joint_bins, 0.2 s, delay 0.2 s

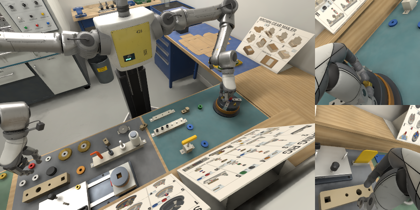R joints 48 112 -68 106 -112 49 -109, 474 -614 170, 0 1 -100, 71 -70 0, 10, tips 16 33 135, 17 71 136, 7 47 81, -11 43 71. L joints 46 91 -77 128 38 -30 53, 537 356 85, 2 -1 -100, -91 42 -2, 2, tips 18 -39 121, 19 -66 123, 7 -48 70, -11 -45 62. Torso joints 770. Camera 897 -240 732, -60 27 -75, 47 88 -6

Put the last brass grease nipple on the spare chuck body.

128 128 128 128 128 128 128 26 128 128 128 128 128 128 128 128 128 128 128 128 128 128 128 128 127 128 128 0 128 128 128 128 128 128 128 128 128 128 128 128 128
